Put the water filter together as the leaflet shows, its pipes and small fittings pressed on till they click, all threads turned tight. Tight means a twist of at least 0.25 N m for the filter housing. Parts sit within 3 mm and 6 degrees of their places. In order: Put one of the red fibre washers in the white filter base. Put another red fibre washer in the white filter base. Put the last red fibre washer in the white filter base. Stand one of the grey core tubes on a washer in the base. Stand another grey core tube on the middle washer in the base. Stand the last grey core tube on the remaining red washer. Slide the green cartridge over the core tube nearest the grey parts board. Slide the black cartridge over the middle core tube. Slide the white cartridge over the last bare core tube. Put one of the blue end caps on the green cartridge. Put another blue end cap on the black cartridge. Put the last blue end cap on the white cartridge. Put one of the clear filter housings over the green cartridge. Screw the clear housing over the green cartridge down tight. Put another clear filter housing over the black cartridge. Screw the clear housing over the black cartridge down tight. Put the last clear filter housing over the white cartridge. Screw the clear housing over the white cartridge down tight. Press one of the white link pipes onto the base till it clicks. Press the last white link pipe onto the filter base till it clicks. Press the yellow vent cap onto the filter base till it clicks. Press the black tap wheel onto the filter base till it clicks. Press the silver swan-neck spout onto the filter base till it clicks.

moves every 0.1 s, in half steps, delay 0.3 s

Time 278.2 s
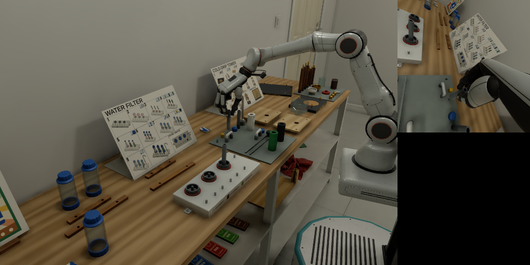C526 R537647614500600500404500473007t521552677i534580678m509582678r486560580l469559573e649559571

R469478382
R467488379
R469490382
R469490382
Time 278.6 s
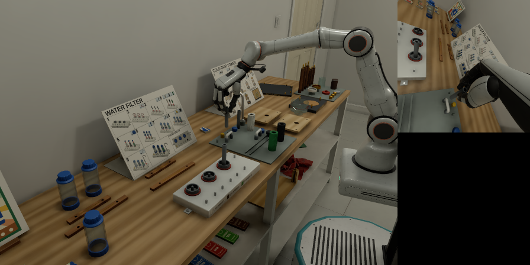C526 R531637591500600500404501473007t521552677i534580678m509581678r486561580l469559573e653555561

R469490382
R469492382
R469492382
R469490382
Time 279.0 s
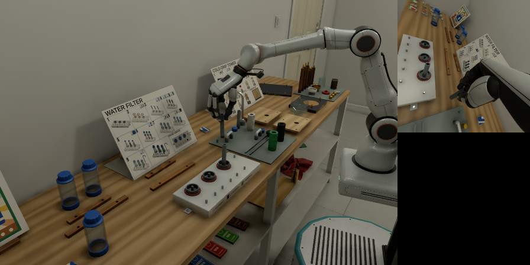C526 R524636565501600501404501473007t521552677i534580678m509581678r486561580l469559573e652554554

R469490382
R471490384
R472492388t500511497
R476492400
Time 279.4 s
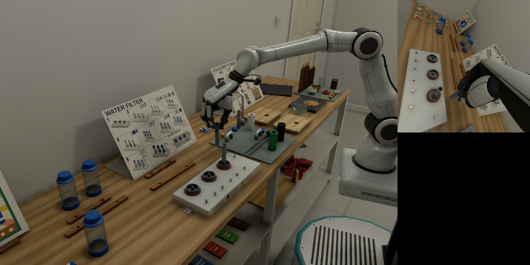C526 R518635542501600501404501473007t521552677i534580678m509581678r486561580l469559573e650555549

R478496416
R484510437
R490526455
R496532475
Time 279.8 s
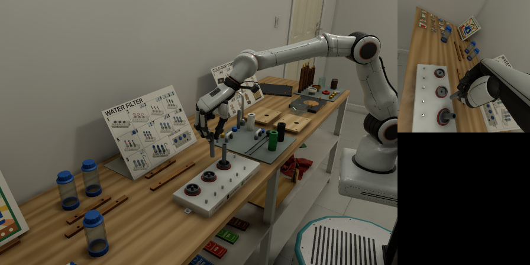C526 R512634519501600501404501473007t521552677i534580678m509582678r486561580l469559573e645557542

R501530492
R503516500
hold
R502496503500500503500
